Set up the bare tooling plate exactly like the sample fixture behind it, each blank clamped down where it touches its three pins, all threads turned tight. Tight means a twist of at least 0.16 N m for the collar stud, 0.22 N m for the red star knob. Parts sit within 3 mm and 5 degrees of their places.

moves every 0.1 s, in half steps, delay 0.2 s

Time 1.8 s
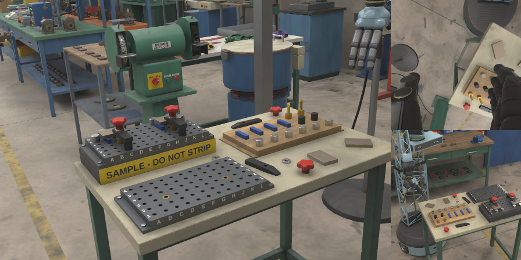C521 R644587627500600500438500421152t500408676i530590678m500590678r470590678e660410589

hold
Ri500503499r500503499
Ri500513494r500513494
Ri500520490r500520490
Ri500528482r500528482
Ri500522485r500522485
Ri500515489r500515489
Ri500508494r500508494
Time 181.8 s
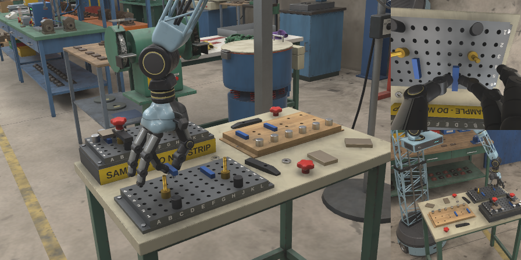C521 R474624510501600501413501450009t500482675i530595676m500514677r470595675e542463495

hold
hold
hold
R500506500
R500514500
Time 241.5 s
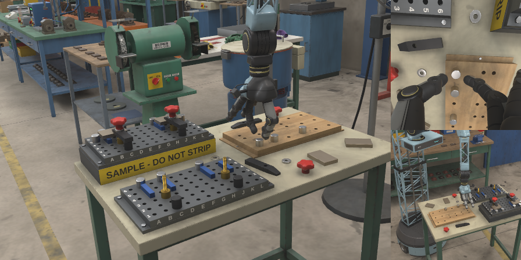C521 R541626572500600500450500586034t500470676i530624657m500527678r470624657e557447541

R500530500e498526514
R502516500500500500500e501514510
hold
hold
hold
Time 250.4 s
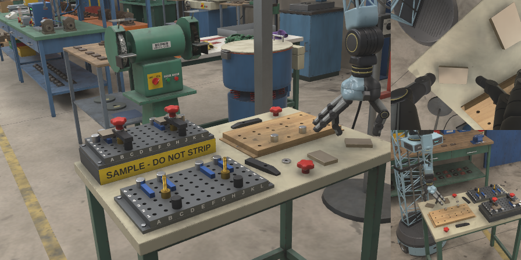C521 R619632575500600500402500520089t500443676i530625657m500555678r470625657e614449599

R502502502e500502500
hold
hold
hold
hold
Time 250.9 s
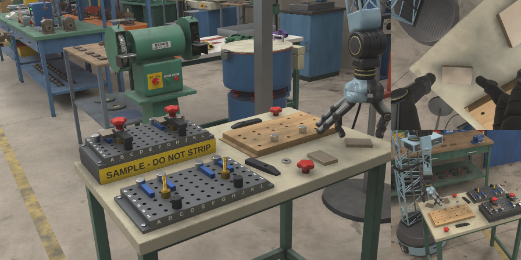C521 R621634576500600500402500520089t500443676i530625657m500555678r470625657e616452601

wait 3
R498518498
R498534498
R498538500
R500528500
R502516500
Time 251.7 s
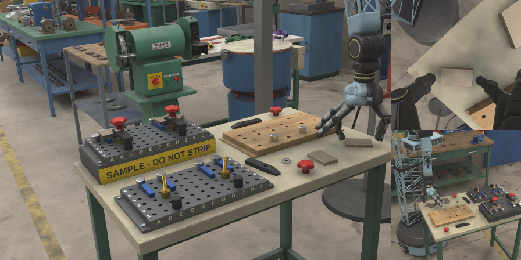C521 R620637576500600500402500520089t500443676i530625657m500555678r470625657e615455601

R502508498
hold
Rm500500501
Rt500502500m500498501
Rt500506500m500494501
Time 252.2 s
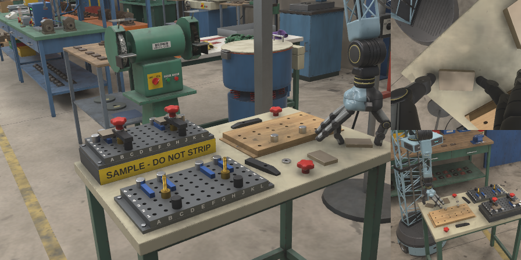C521 R620640576499600500402499520089t500443676i530625657m500555677r470625657e616458602

Rt500509500m500490500
Rt500501500m500498500
Rt500513499i500498502m500478498r500496503
Rt500526496i500494505m500460492r500494505
Rt500536493i500492507m500447485r500493506
Rt500534493i500492507m500453486r500492506
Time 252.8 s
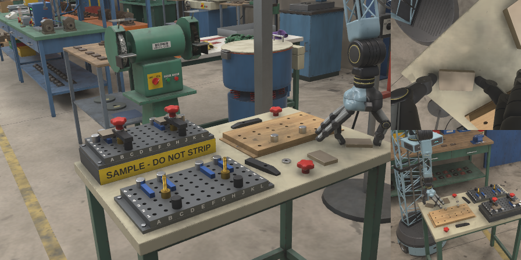C521 R620640576500600500402500520078t500448675i530624658m500549677r470623658e615458602

Rt500537492i500492506m500451485r500492506
Rt500535492i500492506m500452485r500492506
Ri500493505m500453486r500492505
R500506500t500533493i500492505m500455487r500492505
R500498500i500495503m500455488r500492505
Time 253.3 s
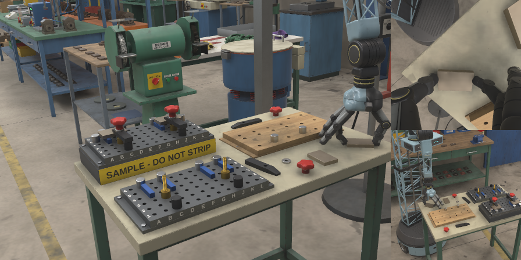C521 R621640576500600500402500520073t500450675i530613667m500546677r470613666e615458602

R500490500t500532493i500496502m500456488r500492505
R500482500t500531494i500496502r500492504
R498476500t500530494i500495503m500456488r500492504
R489472495500498500500t500529494i500495503m500457488r500494503
R473468489500494500500
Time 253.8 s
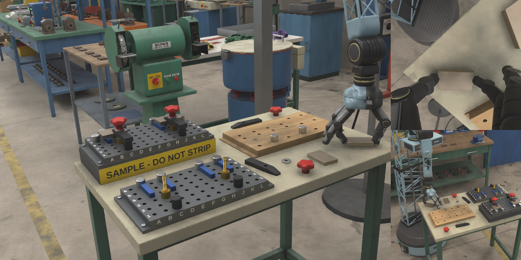C521 R621638576500600500402500520073t500451675i530604672m500547677r470600674e615457602

R454466480500492500500r500498501
R437464474500488500500
R416464465500484500500m500458489
R398464459500482500500t500528495
R389464454500480500500
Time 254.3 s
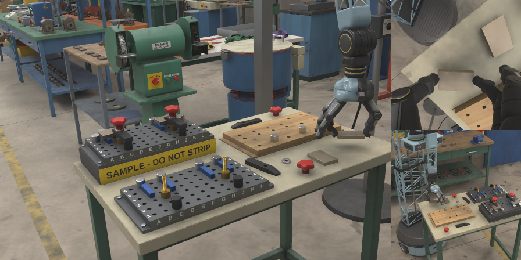C521 R610630571500600500401500513073t500451675i530600675m500547677r470595676e606448595

R383462451500480500500
R383464451500480500500
R381466453500480500500
R383468451500478500500
R381468451500478500500
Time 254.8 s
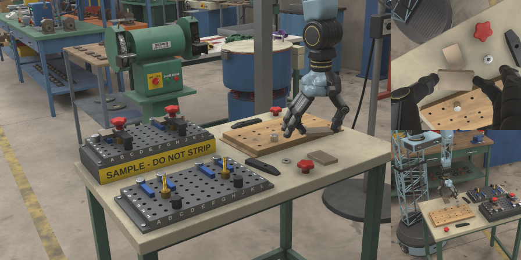C521 R581621559500600500400500495073t500451676i530600675m500547677r470595676e582438570

R381470451500478500500
R377470450502478500500
R376472448502478500500
R376472448500478502500e457492392
R376480448500478502500e462504402
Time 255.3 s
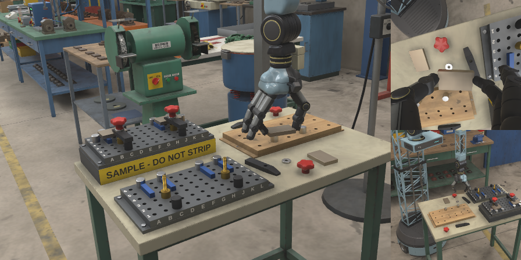C521 R550614546500600500403500476073t500451676i530600675m500547677r470595676e565431541

R376488448500478502500
R383506451502478500500
R395520456502480500500
R420540466502486502500
R442554479500490502500
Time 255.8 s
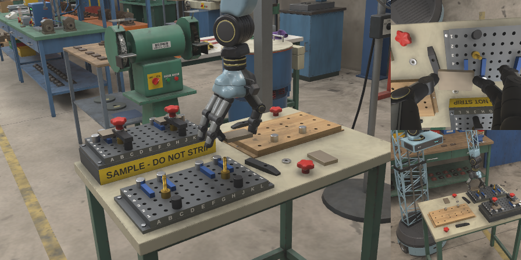C521 R518612532501600500410501457073t500451676i530600675m500547677r470595676e555433516

R467552488500494502500
R481538493500496502500
R489520495
R496510498
hold
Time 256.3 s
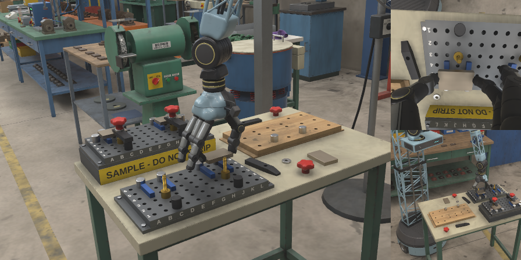C521 R506624528501600500413501450073t500451676i530600675m500547677r470595676e547447510

hold
hold
hold
R502504500502500502500
R504512501506500503500
R504516501
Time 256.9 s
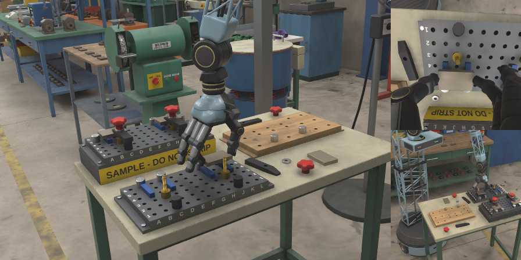C521 R506625528500600500413500450073t500451676i530600675m500547677r470595676e547449510

R502514498
R502512502
R499508504
R498502504
R498500504
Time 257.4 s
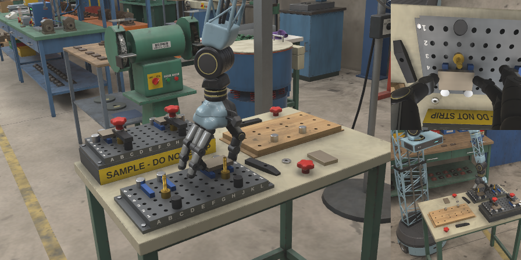C521 R506629528499600503413500451073t500451676i530600675m500547677r470595676e546452509

hold
hold
hold
R500500502t500515498m500477496
Rt500501500m500499500
Rt500499500m500501500
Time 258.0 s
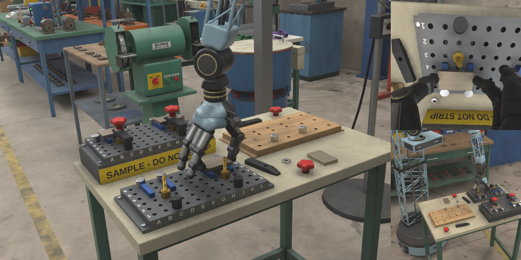C521 R506629528499600502413500450073t500451676i530600675m500547677r470595676e546453509

hold
R500500500t500499500
Rt500499500m500500501
Rt500495500i500502499m500504500r500502499
Rt500491500i500513492m500508500r500515492
Rt500488500i500518488m500511500r500520489
Ri500517488r500522486
Ri500512491r500516489
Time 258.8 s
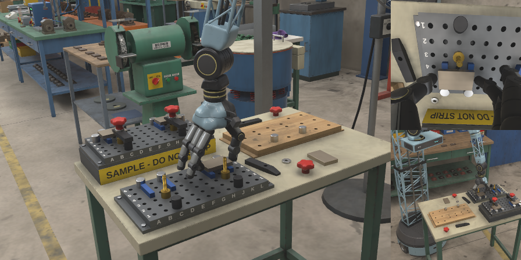C521 R506629529499600503413500450084t500445676i530603673m500553678r470598675e545453509

Ri500509493r500511491
Rt500499500i500506495
hold
R506482503500496500500t500506500i500502498m500496500r500502498
R517454506500490500500m500495500
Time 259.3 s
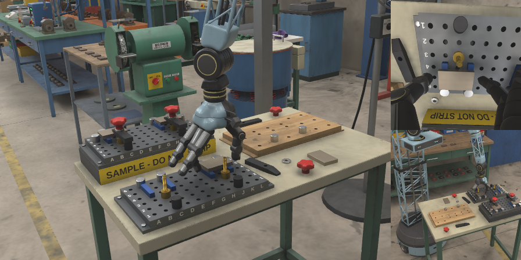C521 R506629529499600503413500450101t500437676i530623659m500561678r470623659e545453509

R537424513500480500500t500505500m500495500
R562406518500468500500t500501500i500501499m500495500
R587420527500454498500t500511500i500499501m500481499r500495504
R609460534499442496500t500499500i500502498m500499500r500501500
R622500538499436496500t500502500m500497500r500501500
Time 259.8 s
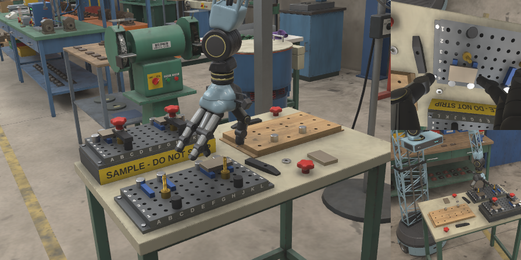C521 R513616531498600503421500439092t500441676i530623659m500556678r470624657e551438513

R624522540499434496500t500497500i500503497m500509500
R624530538501434496500t500498500i500504497
R626534536500434498500
R626538536500434498500i500503497r500501499
R626540540498434498500i500501499r500502498
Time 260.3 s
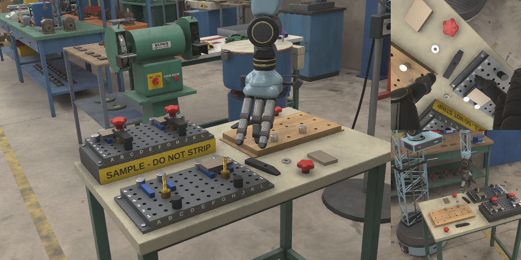C521 R543614540499600502467501406087t500443676i530622659m500553678r470624658e561431532

R620546538498436498500e500548548
R617554535500440498500e489564537
R597554529500450498500e483568524
R570548521500464498500e482562514
R539534513500478500500r500503497e484544502
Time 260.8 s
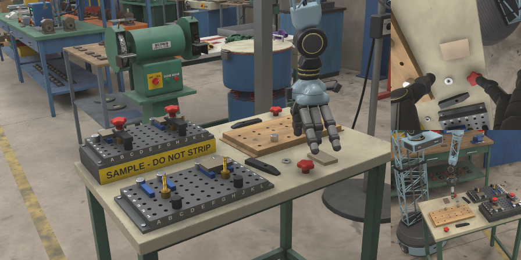C521 R572624549499600500520500402089t500443676i530625657m500555678r470623659e562442546

R518518504502490500500e489528495
R506506501e495510495
Re497502496
hold
hold
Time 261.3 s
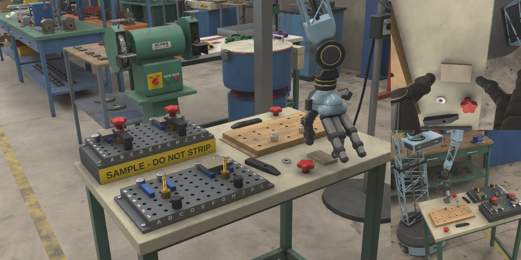C521 R585633553500600500544500410089t500442676i530625657m500555678r470622659e559452548

hold
R502518500
R502534500
R502538500
R500528500
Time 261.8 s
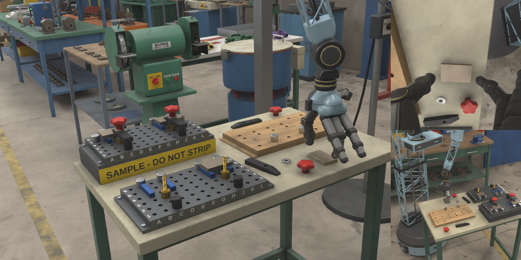C521 R585635553500600500543500410089t500442676i530625657m500555678r470622659e558453548

R502516498
R500508500m500501501
hold
Rm500502502
Rt500502500m500497502r500502498
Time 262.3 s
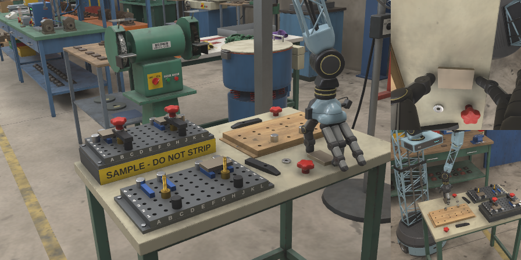C521 R586640553500600500543500410089t500442676i530625657m500554677r470622659e557459549

Rt500505500m500494501
Rt500509500m500492501
Rt500512500m500489501
Rt500512500i500497503m500480499r500501499
Rt500524496i500493506m500460492r500498502
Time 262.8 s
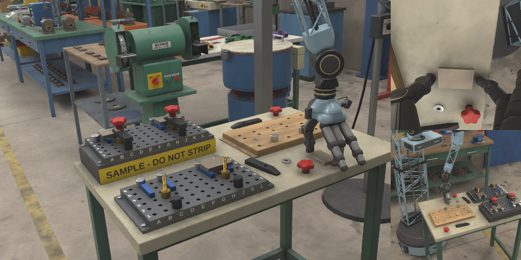C521 R585640553500600499543499410087t500444676i530625657m500554677r470621660e558459550

Rt500533493m500447485r500494505
Ri500493506m500452486r500492506
Rt500535491i500492506m500449484r500492506
Rt500533492i500492506m500451485r500493505
Rt500532493i500492506m500453487r500493505
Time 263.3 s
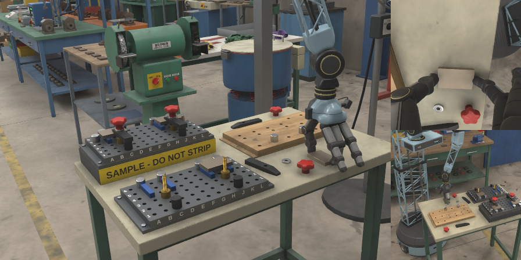C521 R585640553500600500543500410073t500451676i530619662m500547677r470618663e557459549

R500506500t500530494i500492505m500455488r500494504
R500498500t500529494
R500490500i500497502m500456488r500499500
R500482500i500496502m500456488r500499500
R500474500i500495502r500498501
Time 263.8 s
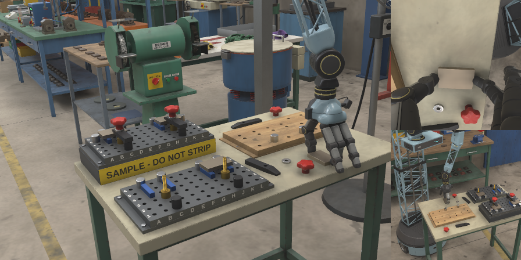C521 R585640553500600500543500410073t500451675i530606671m500547677r470606671e557459549

R492470497500504500500i500497501r500495503
R485462494500506500500i500496502r500494503
R471448490500510500500i500495503r500496502
R460440485500514500500
R435446476500524500500i500497501r500497501
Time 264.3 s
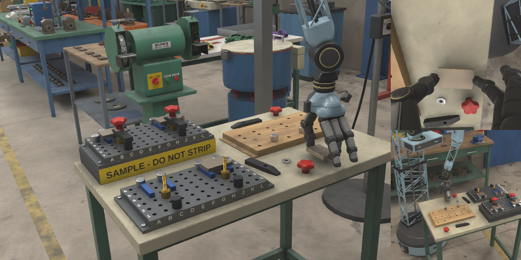C521 R584635552500600500542500409073t500451675i530602673m500547677r470603673e558452547

R412456465498532500500
R394460458498536500500
R390460458500536500500i500498501r500497501
R392462458500538500500
R392464458500538500500
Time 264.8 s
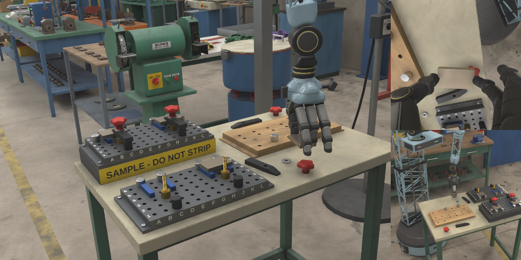C521 R566621545500600500519500402073t500451675i530596676m500547677r470597675e562437541

R392466458500538500500
R392466458500536502500
R392468458498536502500
R392472460498536502500t500532493m500453486e483498443
R392484460500538500500t500534492m500450484e474512434
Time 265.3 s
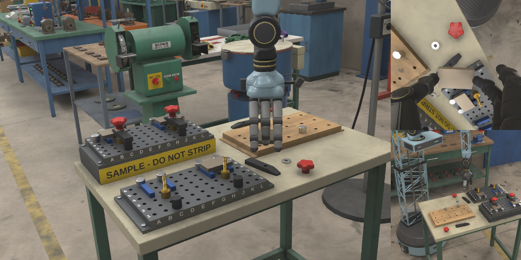C521 R538612534500600501485501401073t500451676i530594677m500547677r470595676e560430528

R393494456500536500500t500535491m500449483e472524436
R393498456500536502500e472532438
R394500460500538502500e470538438
R392500458500538502500t500536491e469542440
R392504458502536502500e471548440
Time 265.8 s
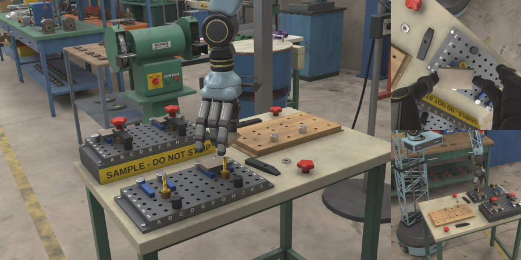C521 R509609523501600500453500412073t500451676i530594677m500547677r470595676e554434513

R392506458502536502500e473554442
R396508461500536502500e471564444
R402516461500534502500e472570450
R412528465500530502500
R435546476500522502500
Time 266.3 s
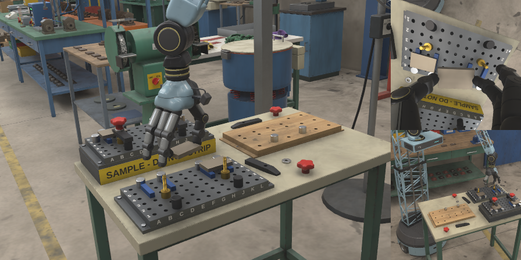C521 R481611512501600500426500433073t500451676i530594677m500547677r470595676e546447497

R458554485500516502500
R479548493
R486532496500504502500
R494516499
R498506500500502502500
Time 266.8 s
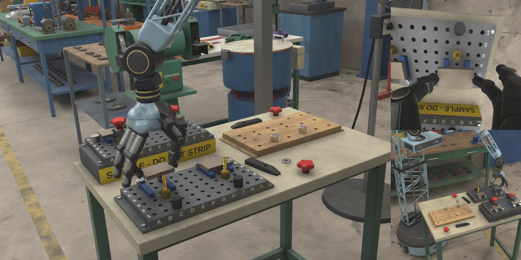C521 R466622506501600500414501448073t500451676i530594677m500547677r470595676e541467491

R500500500
hold
hold
hold
hold
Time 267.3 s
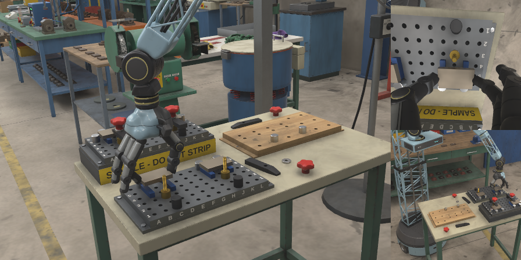C521 R465625505500600500414500450073t500451676i530594677m500547677r470595676e540470491

R502504502
R501512504502500502500
R502516502
R502512500
R502510500
R499508504
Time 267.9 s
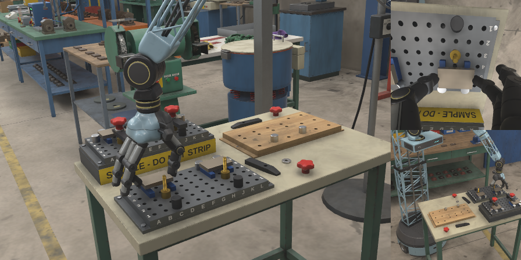C521 R465628506499600500414500450073t500451676i530594677m500547677r470595676e540471491

R497504506
R499500506
R499498504
hold
hold
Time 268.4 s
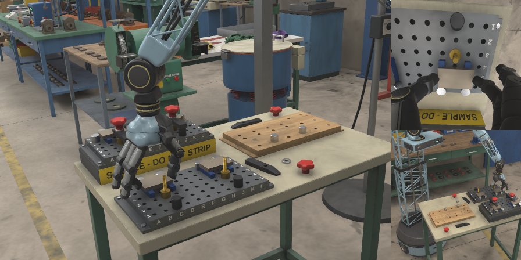C521 R465630507499600500414500450073t500451676i530594677m500547677r470595676e540474491

R500500502t500518497m500473495
Rt500501500m500499500
Rt500499500m500501500
hold
Rt500499500
Rm500500501
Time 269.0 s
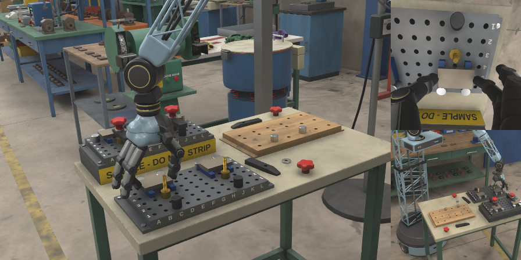C521 R465630507499600500414499450075t500450676i530594677m500548677r470595676e540474492

Rt500495501i500502499m500504500r500502499
Rt500486501i500516491m500510501r500515492
Rt500483500i500519489m500513500r500517491
Rt500487499i500519488m500509500r500517490
R506486503t500494499i500519486m500492500r500519486
R511460509500496500500t500502499m500488500
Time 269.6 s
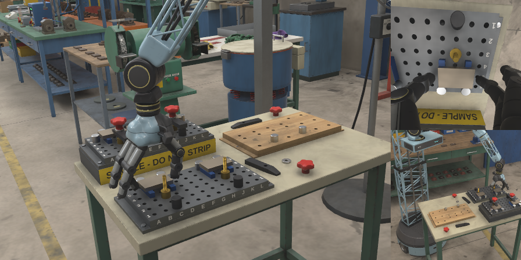C521 R464630507499600500414500450096t500439677i530606671m500558678r470606671e540474492

R527438524500488500500t500506500m500488500
R549426543500480500500t500509500m500491500
R567432557500474498500t500511500m500490500
R577442562500470498500t500510500m500489500e528412550
R580464565500466498500t500510500m500488500e527432558
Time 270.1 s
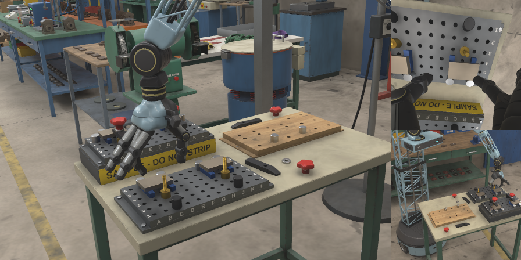C521 R468621510499600501417499445091t500436676i530624657m500550678r470624658e542460495

R582484565500466498500t500509500m500488500e524450566
R584500569500466498500t500510500m500488500e523466572
R584506569498466498500t500511500m500495500e523474573
R584508567500466498500t500512500m500496500e525480574
R582508567500466498500t500512500m500498500e527482576
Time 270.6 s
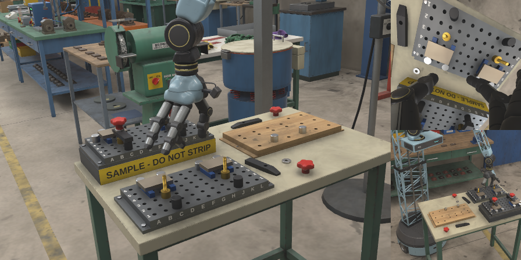C521 R491611528499600501439500421058t500450676i530624657m500532678r470624657e549443511

R584510567500466498500t500512500
R584510569500466498500t500503499m500494499
R584514567500466498500t500512497i500495504m500480494r500495504
R582514567500466500500t500503500i500501500m500501500r500501500
R584516567500468500500t500502500m500502500
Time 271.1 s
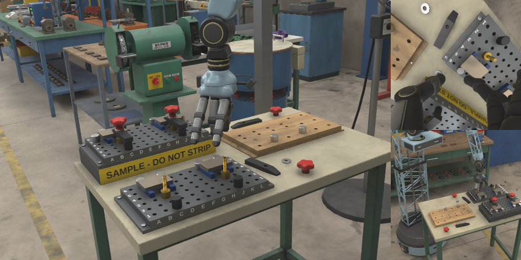C521 R512613546500600500466500406039t500465676i530624657m500527678r470624657e557438531

R584518569500468500500t500501501m500511503
R584522567500466498500i500501499
R584524567500466498500
R582526567500466500500
R582528567500468500500
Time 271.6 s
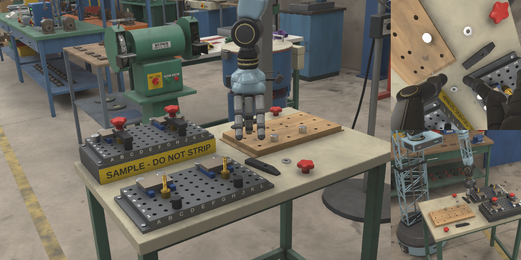C521 R534618563500600500497500400033t500470676i530625657m500526678r470625657e566438551

R570526555500472500500
R550524539500480500500
R529518522500488500500
R515510512500494498500
R505504505
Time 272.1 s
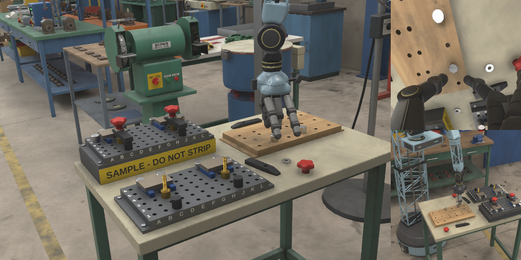C521 R552625578500600500524500403034t500470676i530624657m500527678r470625657e577443568

hold
R500500500
hold
hold
R500516500
